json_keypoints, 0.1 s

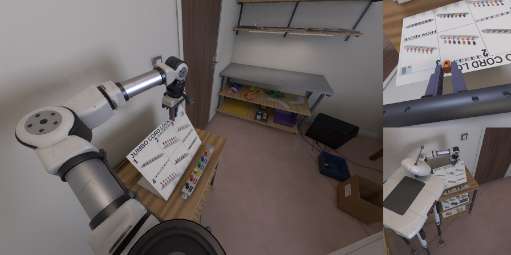R 753 -62 315, 12 12 -99, -74 68 -1, 17. Base. Camera 251 -21 682, 72 -19 -66, -25 -97 0
{"arm": {"points": [739.1, -76.0, 433.0, 766.5, -74.2, 314.7, 739.5, -49.5, 314.5]}, "base": [0.0, 0.0, 0.000]}

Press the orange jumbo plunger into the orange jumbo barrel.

{"arm": {"points": [722.2, -118.6, 404.1, 743.0, -111.6, 285.7, 728.3, -98.0, 285.6]}, "base": [-0.1, -0.2, 0.000]}
